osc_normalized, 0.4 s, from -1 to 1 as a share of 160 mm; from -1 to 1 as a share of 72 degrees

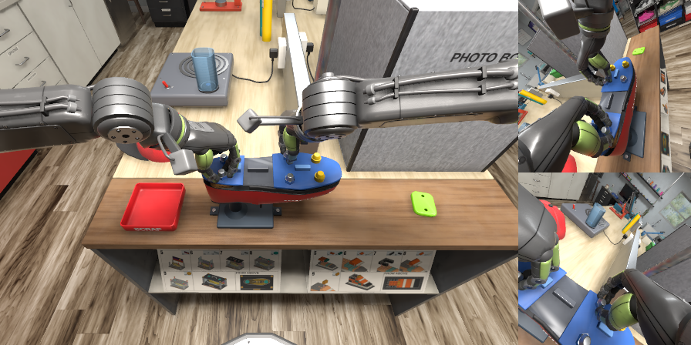R 475 -63 1005, 3 0 -100, 99 10 3, 12, tips 15 33 124, 24 61 125, 6 59 124, -10 40 61, -21 40 55. L 421 75 1005, 1 -2 -100, -65 76 -2, 13, tips 15 -34 124, 24 -61 125, 6 -63 125, -9 -41 61, -21 -39 56. Base. Head 0 50. Camera 100 0 1392, 64 0 -77, 0 -100 0

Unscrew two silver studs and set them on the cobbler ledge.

[0.008, -0.004, 0.000, -0.005, -0.002, 0.446, 1.00, 0.000, 0.000, 0.000, 0.000, 0.000, 0.000, 0.000, 0.000, 0.000, -0.001, 0.007, -0.016, -0.005, -0.002, -0.016, 0.007, -0.008, 0.005, -0.001, 0.000, 0.456, 1.00, 0.002, -0.032, -0.014, -0.004, 0.023, -0.007, 0.002, 0.027, -0.012, 0.000, -0.005, -0.025, -0.005, -0.006, -0.017, 0.000, 0.000, 0.000, 0.000, 0.000]
